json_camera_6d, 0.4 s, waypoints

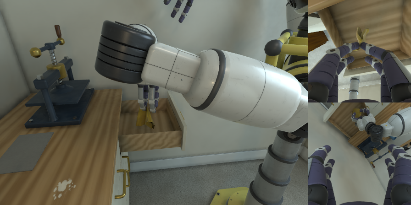R 87 -486 909, -55 78 31, -41 7 -91, 202, tips 29 -117 235, 29 116 235, -29 116 235, -29 -116 235. L -26 21 1002, 3 90 44, 16 -44 88, 1, tips 29 14 235, 29 -12 236, -29 -34 235, -29 34 235. Camera 1350, -1 -89 -46
{"right": {"position": [0.087, -0.486, 0.909], "rotation": [0.725, 0.628, -0.281, -0.410, 0.066, -0.910], "gripper": 0.202, "thumb": [0.029, -0.117, 0.235], "index": [0.029, 0.116, 0.235], "middle": [-0.029, 0.116, 0.235], "ring": [-0.029, -0.116, 0.235]}, "left": {"position": [-0.026, 0.021, 1.002], "rotation": [-0.986, -0.045, 0.161, 0.164, -0.444, 0.881], "gripper": 0.001, "thumb": [0.029, 0.014, 0.235], "index": [0.029, -0.012, 0.236], "middle": [-0.029, -0.034, 0.235], "ring": [-0.029, 0.034, 0.235]}}

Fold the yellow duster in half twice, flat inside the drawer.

{"right": {"position": [0.087, -0.486, 0.909], "rotation": [0.725, 0.630, -0.281, -0.410, 0.067, -0.909], "gripper": 0.202, "thumb": [0.029, -0.117, 0.235], "index": [0.029, 0.116, 0.235], "middle": [-0.029, 0.116, 0.235], "ring": [-0.029, -0.116, 0.235]}, "left": {"position": [-0.025, 0.019, 0.997], "rotation": [-0.970, -0.245, 0.013, 0.124, -0.443, 0.888], "gripper": 0.000, "thumb": [0.030, 0.005, 0.232], "index": [0.029, 0.001, 0.230], "middle": [-0.029, -0.034, 0.235], "ring": [-0.029, 0.034, 0.235]}}
